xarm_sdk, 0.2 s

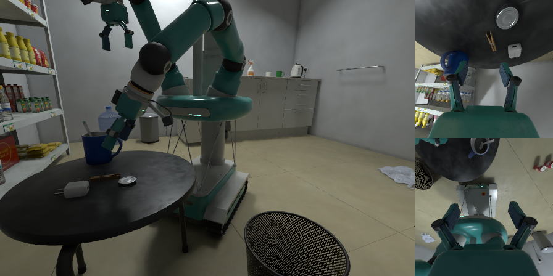R 475 -94 842, 0 0 -100, 0 -100 0, 96. L 650 70 576, 15 -49 -86, 93 37 -5, 66. Camera 989 493 709, -88 -41 -25, -42 91 1
right.set_servo_cartesian([475.2, -94.5, 841.6, -180.0, 0.0, 0.0])
right.set_gripper_position(850)
left.set_servo_cartesian([650.2, 70.2, 576.2, -176.7, 30.7, 113.5])
left.set_gripper_position(588)

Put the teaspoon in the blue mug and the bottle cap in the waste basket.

right.set_servo_cartesian([475.1, -94.5, 841.6, -180.0, 0.0, 0.0])
left.set_servo_cartesian([661.1, 97.3, 553.7, -177.9, 22.2, 118.0])
